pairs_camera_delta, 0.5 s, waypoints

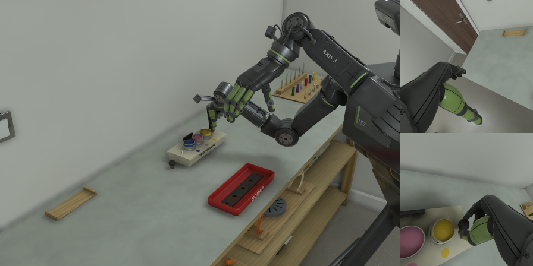R 52 -31 1828, -1 89 47, -23 -45 86, 10, tips 14 29 124, 15 65 125, 6 44 67, -10 40 60, -21 40 54. L 124 -54 1050, 0 89 46, 94 -15 29, 96, tips 15 12 123, 21 -106 124, 4 -106 125, -13 -107 122, -28 -104 102. Base. Camera 885, 0 -89 -46

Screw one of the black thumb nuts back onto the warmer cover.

R: position x=+1 y=+0 z=+0 rotation rx=+0.5 ry=-26.0 rz=-14.1 grip=+4 thumb thumb_x=+0 thumb_y=-2 thumb_z=+0 index index_x=+0 index_y=+3 index_z=+0 middle middle_x=+0 middle_y=+0 middle_z=+2 ring ring_x=+0 ring_y=+0 ring_z=+2 little little_x=+1 little_y=+0 little_z=+1 | L: position x=+1 y=-1 z=+1 | base forward=+0 left=+0 turn_left=+0.0
